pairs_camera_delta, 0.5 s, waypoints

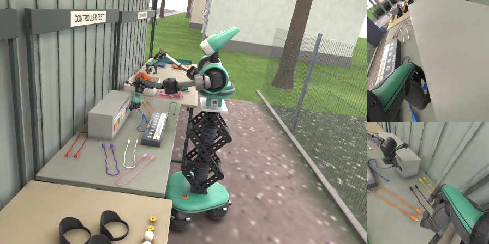R -273 -406 2520, 1 99 11, -87 7 -48, 14, tips 18 26 107, 17 67 107, 6 43 74, -10 40 66, -22 40 59. L -388 -91 2185, -34 83 44, -4 -48 88, 2, tips 22 -35 105, 18 -58 108, 6 -46 62, -10 -44 56, -22 -42 51. Base. Camera 1646, 13 -92 -36

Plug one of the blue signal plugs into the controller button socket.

R: position x=+1 y=+0 z=-1 grip=+1 thumb thumb_x=+0 thumb_y=+0 thumb_z=+0 index index_x=-1 index_y=+0 index_z=+0 middle middle_x=+0 middle_y=+0 middle_z=+1 ring ring_x=+0 ring_y=+0 ring_z=+0 little little_x=+1 little_y=+0 little_z=+0 | L: position x=-8 y=-4 z=+1 rotation rx=+0.1 ry=+0.0 rz=-0.1 grip=-2 thumb thumb_x=+1 thumb_y=-15 thumb_z=-7 index index_x=+4 index_y=+15 index_z=-10 middle middle_x=+0 middle_y=+0 middle_z=+0 ring ring_x=+0 ring_y=+1 ring_z=+0 little little_x=+0 little_y=-1 little_z=-1 | base forward=+0 left=-1 turn_left=+0.0
